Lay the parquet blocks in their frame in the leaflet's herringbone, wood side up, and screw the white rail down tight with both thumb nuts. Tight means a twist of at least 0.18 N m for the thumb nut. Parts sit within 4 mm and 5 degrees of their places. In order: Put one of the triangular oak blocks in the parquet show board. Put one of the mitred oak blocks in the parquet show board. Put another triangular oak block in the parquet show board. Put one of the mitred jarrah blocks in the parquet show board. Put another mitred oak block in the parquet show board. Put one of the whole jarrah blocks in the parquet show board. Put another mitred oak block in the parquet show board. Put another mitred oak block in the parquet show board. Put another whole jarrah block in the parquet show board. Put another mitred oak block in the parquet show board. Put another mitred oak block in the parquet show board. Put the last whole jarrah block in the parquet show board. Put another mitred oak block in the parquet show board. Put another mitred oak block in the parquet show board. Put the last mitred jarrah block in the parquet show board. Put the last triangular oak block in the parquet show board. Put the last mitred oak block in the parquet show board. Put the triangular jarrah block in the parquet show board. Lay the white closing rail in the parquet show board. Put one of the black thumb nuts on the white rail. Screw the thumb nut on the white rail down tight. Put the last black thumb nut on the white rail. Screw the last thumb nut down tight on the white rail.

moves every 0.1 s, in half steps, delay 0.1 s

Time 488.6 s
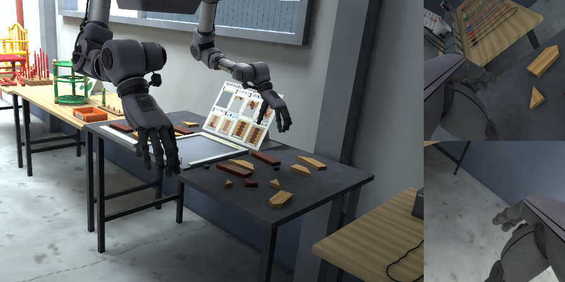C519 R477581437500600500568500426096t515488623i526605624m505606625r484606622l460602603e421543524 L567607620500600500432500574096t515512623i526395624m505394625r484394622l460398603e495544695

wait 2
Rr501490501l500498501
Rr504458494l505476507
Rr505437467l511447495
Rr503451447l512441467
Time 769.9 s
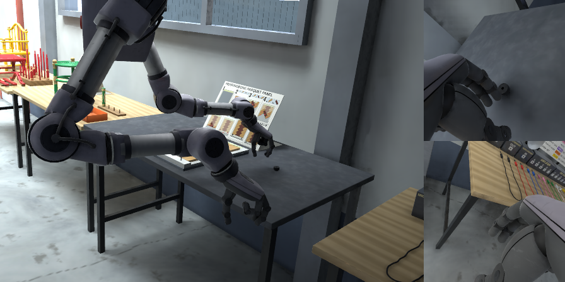C519 R535624462500600500598500521056t515511624i524582625m505582625r489540566l473538559e432571435 L570642635500600500402500479037t515479625i523427626m505427625r489460566l473462559e473582599

B539494500
B527495500
B514497500
hold
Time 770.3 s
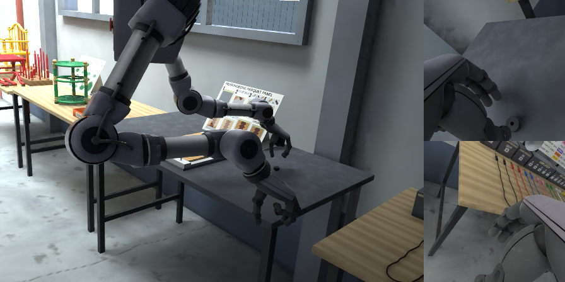C519 R548624462500600500598500521056t515511624i524582625m505582625r489540566l473538559e445572436 L584642636500600500402500479037t515479625i523427626m505427625r489460566l473462559e486582599

hold
hold
hold
hold
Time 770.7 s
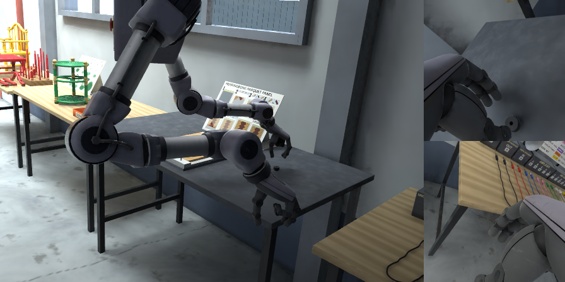C519 R547624462500600500598500521056t515511624i524582625m505582625r489540566l473538559e445571436 L582642636500600500402500479037t515479625i523427626m505427625r489460566l473462559e486582599

hold
L501520504
L501540508500498500500
L501548506
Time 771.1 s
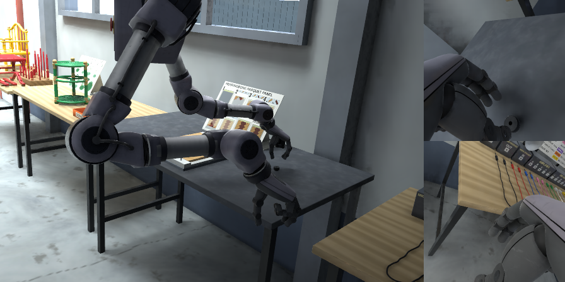C519 R547624462500600500598500521056t515511624i524582625m505582625r489540566l473538559e445571436 L583646637500600500402500479037t515479625i523427626m505427625r489460566l473462559e487582600

L500546502
L500540500
L500532500t500497500i500502500m500501500
L500522500t500497499
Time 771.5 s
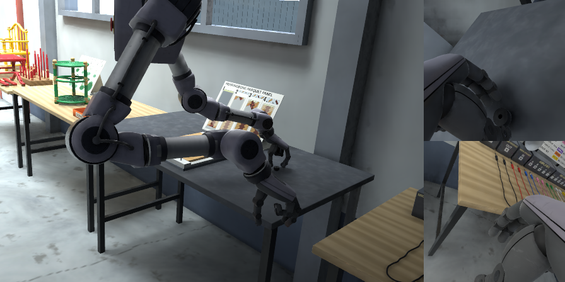C519 R547624462500600500598500521056t515511624i524582625m505582625r489540566l473538559e445571436 L583655637500600500402500478036t515478625i523428626m505427625r489460566l473462559e490580600

L500512500t501493498i500504499m500503499r500500499l500500499
L500506500t500497500i500503500m500502500r500500501l500500501
Lt500497500i500505500m500505500r500500501l500500501
Lm500508501
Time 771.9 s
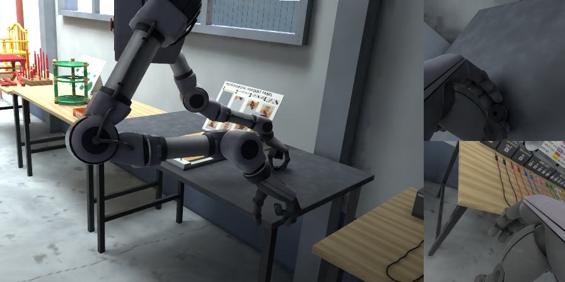C519 R547624462500600500598500521056t515511624i524582625m505582625r489540566l473538559e445571436 L583656637500600500402500478027t515473624i522432625m505431625r489460566l473462560e491580600

Lt500497500i500505500m500504500
Lt500497500i500505500m500504500
Lt500501500i500501500m500501500
Lt500497499i500501499m500503499r500500499l500500499
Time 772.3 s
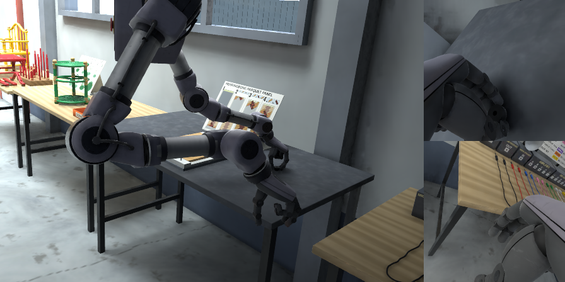C519 R547624462500600500598500521056t515511624i524582625m505582625r489540566l473538559e445571436 L583656637500600500402500478021t515472624i522437626m505436626r489460566l473462560e491580600

Lt501491498i500503499m500505498r500500497l500500497
Lt501488497i500505499m500506498
Li500505499r500500497l500500498
L500490500t501489497i500506498m500507498r500500497l500500498
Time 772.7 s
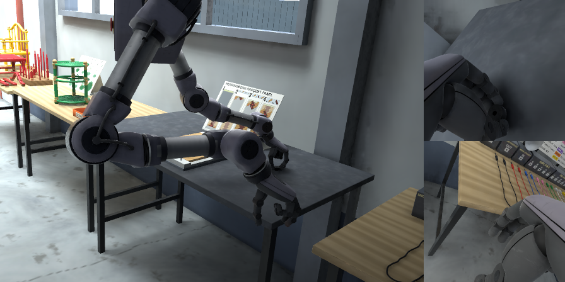C519 R547624462500600500598500521056t515511624i524582625m505582625r489540566l473538559e445571436 L583656637500600500402500478019t515470624i522437625m505436625r489460563l473462557e491580600

L500478500r500500497l500500498
L500462500r500500497l500500498
L494452501500496500500r500499497l500500498
L469460498500480500500
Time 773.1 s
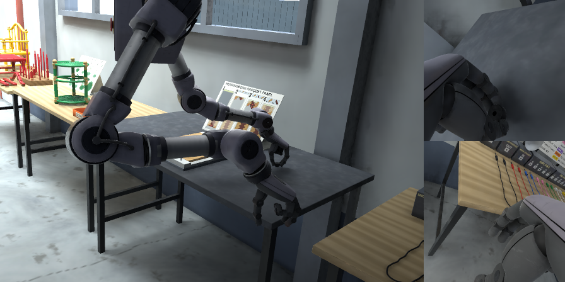C519 R547624462500600500598500521056t515511624i524582625m505582625r489540566l473538559e445571436 L582649637500600500403500477018t515470624i522438625m505437625r489460559l473462554e487582599

L439474496500460502500r500499498l500499498
L406482490500438500500
L388480491500424500500r500499498l500499498
L378480490500416500500
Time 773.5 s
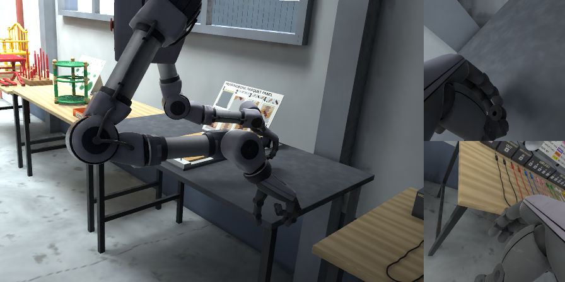C519 R547624462500600500598500521056t515511624i524582625m505582625r489540566l473538559e445571436 L564643636500600500420500440018t515471624i522438625m505437625r488459557l473461552e469588591

L378482492500416500500
L376486490500414500500r500499499l500499499
L376490490500416502500
L376492490500416502500
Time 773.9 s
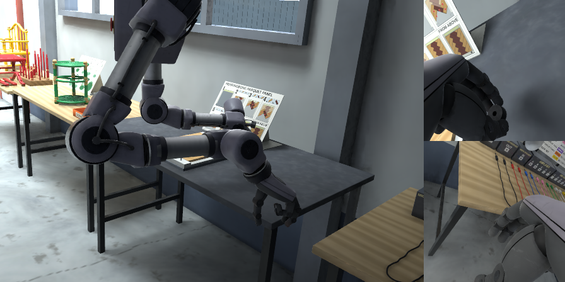C519 R547624462500600500598500521056t515511624i524582625m505582625r489540566l473538559e445571436 L538640634501600500471500404018t515471624i522438625m505437625r488457556l472460551e454589581

L376494490500414502500
L374500490500414502500
L376502490501416504500
L374506490499414504500
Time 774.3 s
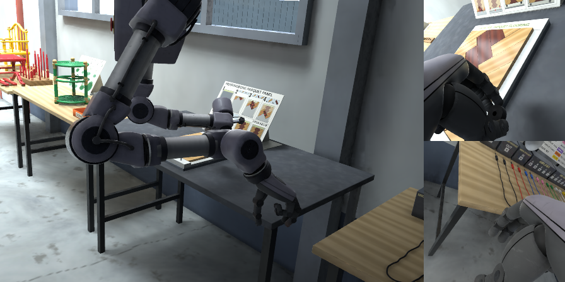C519 R547624462500600500598500521056t515511624i524582625m505582625r489540566l473538559e445571436 L512639632501600500532500405018t515471624i522438625m505437625r488457555l472460551e443588577

L376508490498414502500
L388510493500424502500
L402510493500434502500
L429508493498452502500
